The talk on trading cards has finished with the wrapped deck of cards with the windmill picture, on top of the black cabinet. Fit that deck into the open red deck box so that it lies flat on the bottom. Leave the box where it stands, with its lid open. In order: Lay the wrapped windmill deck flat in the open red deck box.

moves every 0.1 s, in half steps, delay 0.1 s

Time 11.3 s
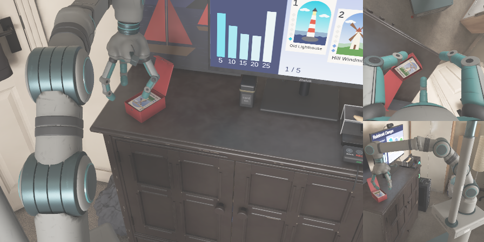C541 R451675492486598485404490526091t500444678i547528679m452528679e442598399

R497486472
R498494492
hold
hold
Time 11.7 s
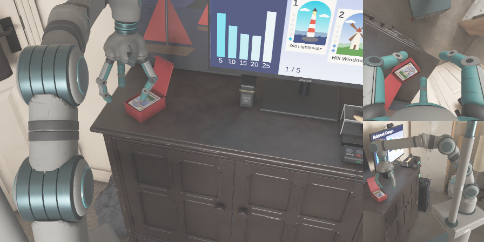C541 R450672486486598485404490526091t500444678i547528679m452528679e442593392

hold
hold
hold
hold
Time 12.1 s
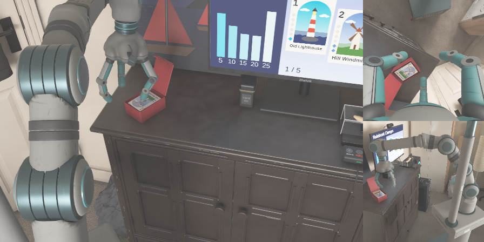C541 R451672486486598484404491526091t500444678i547528679m452528679e442593393

hold
hold
hold
hold
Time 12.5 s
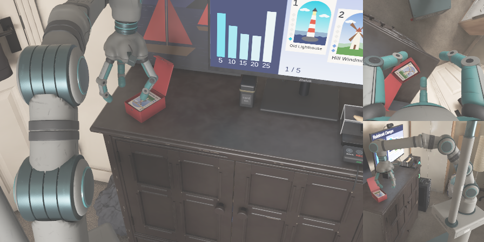C541 R451672486486598484404491526091t500444678i547528679m452528679e442593393

done
